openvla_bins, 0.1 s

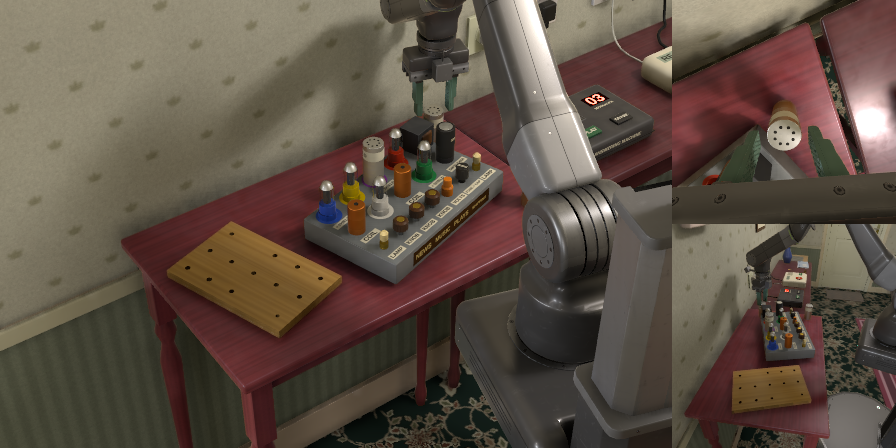R 180 -218 2062, 2 78 63, 96 -20 21, 49. Camera 2025, -3 -78 -63

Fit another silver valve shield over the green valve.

128 135 134 128 128 128 115
